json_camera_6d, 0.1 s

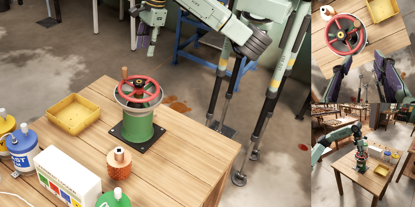R -33 -193 1099, -20 81 55, -50 -57 66, 50. Base. Camera 902, 6 -75 -66
{"arm": {"position": [-0.033, -0.193, 1.099], "rotation": [-0.845, 0.145, -0.515, -0.498, -0.566, 0.657], "gripper": 0.050}, "base": [0.000, 0.000, 0.000]}

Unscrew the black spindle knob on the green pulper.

{"arm": {"position": [-0.037, -0.164, 1.059], "rotation": [-0.903, 0.051, -0.426, -0.375, -0.578, 0.725], "gripper": 0.050}, "base": [0.000, 0.000, 0.000]}
